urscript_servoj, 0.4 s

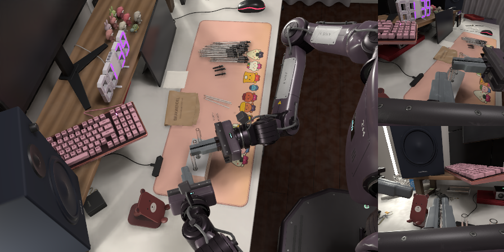R joints 57 38 -105 117 58 -36 39, 531 13 917, 90 43 0, 43 -90 0, 4. L joints 96 69 -114 114 -5 17 -103, 536 93 935, 41 -85 -34, -90 -43 0, 0. Torso joints 620. Base. Camera 309 517 1837, 23 -52 -82, -97 -22 -13
servoj([0.9863, 0.6707, -1.8249, 2.0377, 1.0050, -0.6209, 0.6818]) # right
rq_move(247) # right
servoj([1.6788, 1.1966, -1.9944, 1.9862, -0.0849, 0.2995, -1.7904]) # left
rq_move(255) # left
set_torso([0.620])
set_base([0.000, 0.000, 0.0000])

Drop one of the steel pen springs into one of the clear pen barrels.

servoj([0.9850, 0.6683, -1.8251, 2.0362, 1.0061, -0.6215, 0.6801]) # right
rq_move(212) # right
set_base([0.000, 0.000, 0.0001])
